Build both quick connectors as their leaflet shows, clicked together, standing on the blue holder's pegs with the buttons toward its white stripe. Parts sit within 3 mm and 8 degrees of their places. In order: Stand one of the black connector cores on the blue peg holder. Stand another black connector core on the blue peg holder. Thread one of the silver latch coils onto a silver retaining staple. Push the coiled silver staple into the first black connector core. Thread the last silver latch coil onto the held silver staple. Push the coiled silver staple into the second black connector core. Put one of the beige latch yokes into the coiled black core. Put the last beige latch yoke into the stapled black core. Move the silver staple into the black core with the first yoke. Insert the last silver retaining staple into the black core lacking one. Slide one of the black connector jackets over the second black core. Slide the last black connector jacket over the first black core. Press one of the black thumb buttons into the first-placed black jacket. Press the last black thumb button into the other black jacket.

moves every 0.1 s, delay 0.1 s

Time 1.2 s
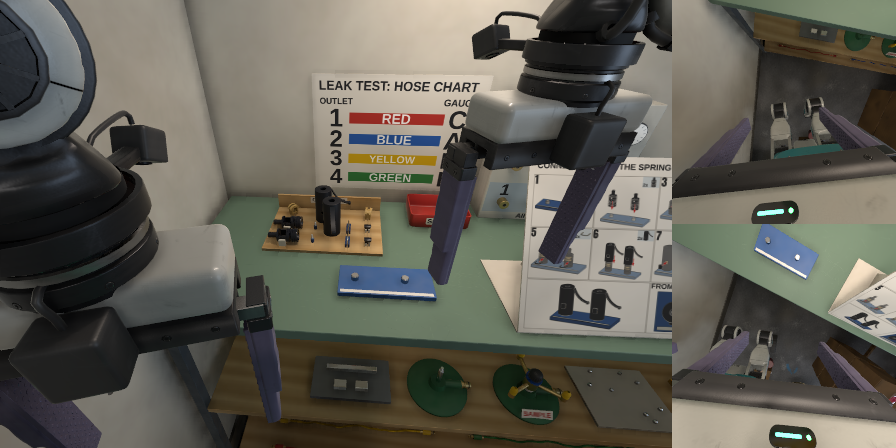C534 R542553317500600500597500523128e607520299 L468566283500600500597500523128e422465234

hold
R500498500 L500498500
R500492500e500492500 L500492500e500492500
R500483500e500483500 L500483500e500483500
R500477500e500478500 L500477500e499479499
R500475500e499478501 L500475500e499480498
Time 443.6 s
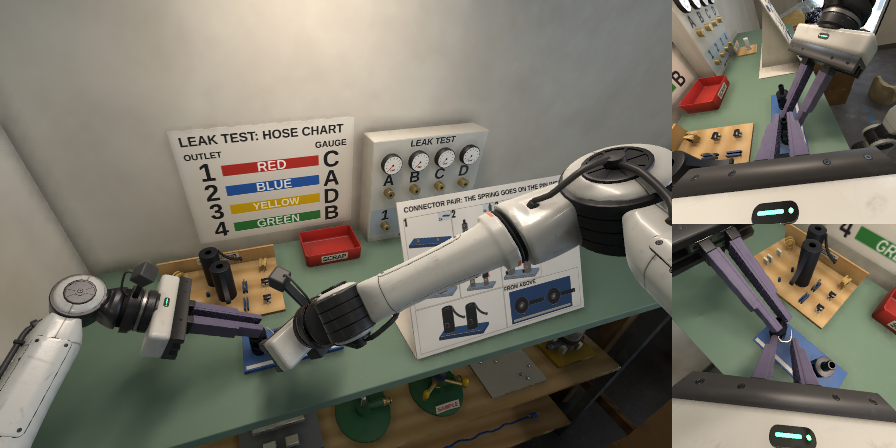C534 R471626341451577540563500578025e568535315 L467617342582552524528500404012e414596252

hold
hold
hold
hold
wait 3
R499500501
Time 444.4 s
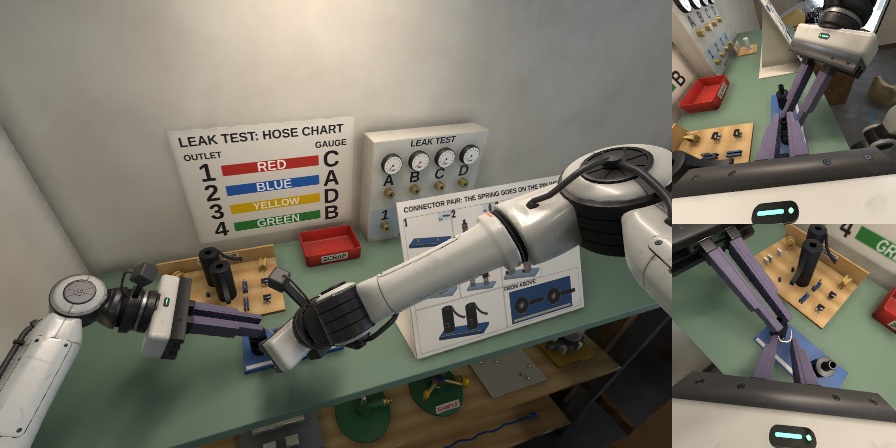C534 R471626341451577540563500578025e568535315 L466617342582552524528500404012e414596252

hold
hold
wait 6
R500500500500499500500
R500500500500498500500
R500500500500497501500
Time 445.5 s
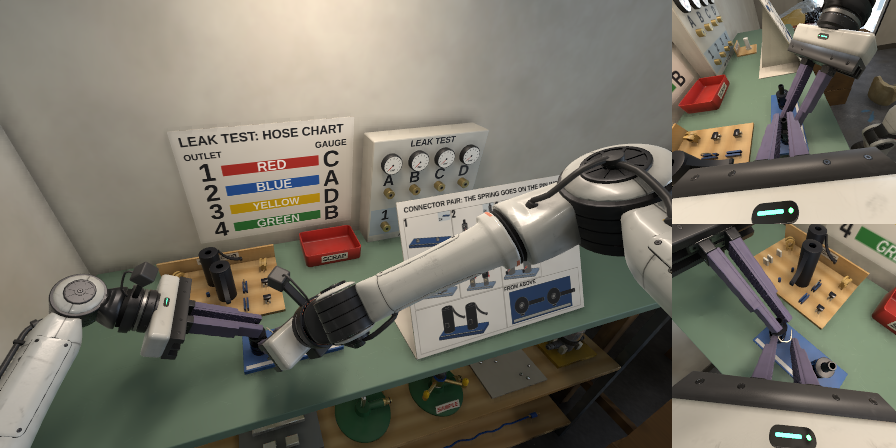C534 R471626341451577540562500578025e568535315 L466617342582552524528500404012e414596252

R500500500500497501500
R500500500500497500500
hold
R499500500500498500500
R499500500500497500500
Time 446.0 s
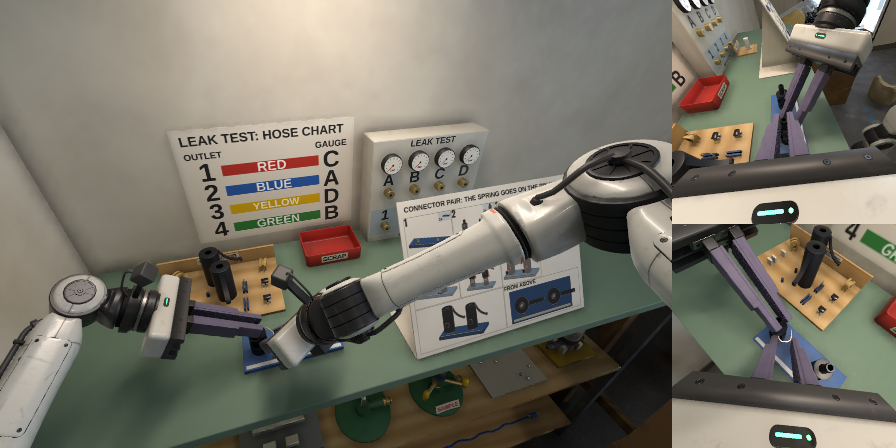C534 R471626341449577537559500581025e569534315 L466617342582552524528500404012e414596252

R500500500500497500500
R500500500500497500500
R500500501500497500500
hold
R499500500500499500500
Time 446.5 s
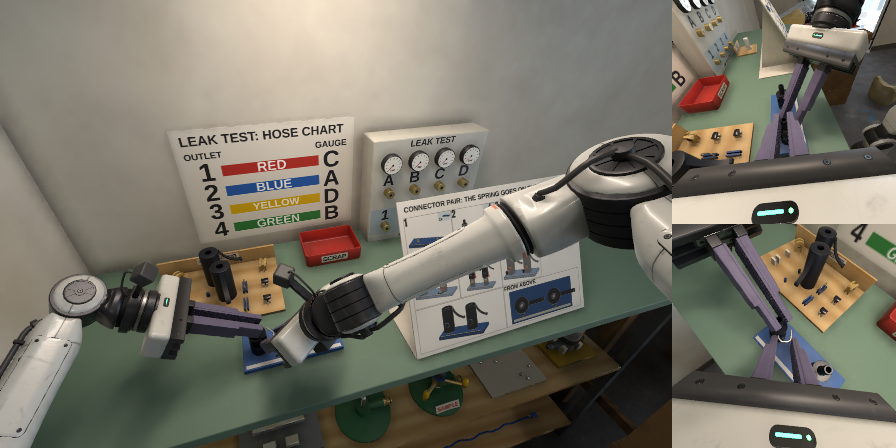C534 R471626342447577534554500584025e569532314 L466617342582552524528500404012e414596252

hold
hold
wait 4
R499500499500501501500
R499500499500502501500
R499500499500502500500
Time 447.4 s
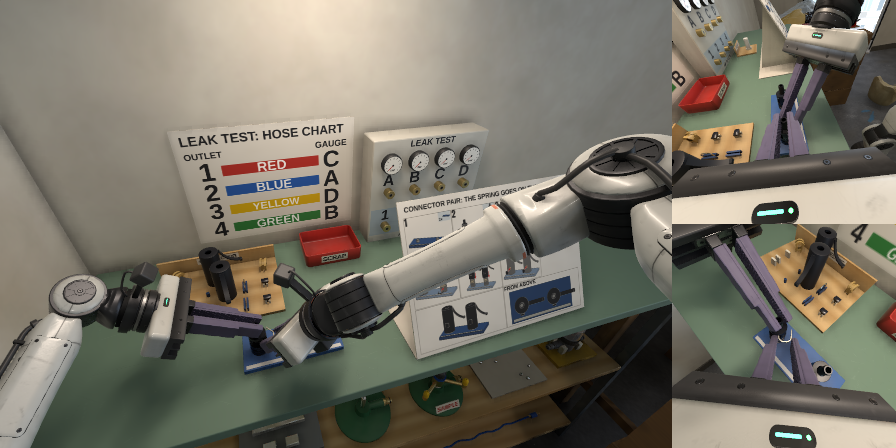C534 R471626342447577535555500583025e569532314 L466617342582552524528500404012e414596252

R499500499500503500500
R499500499500503500500
R500500499500503500500
R500500499500503500500
R500500499500503500500
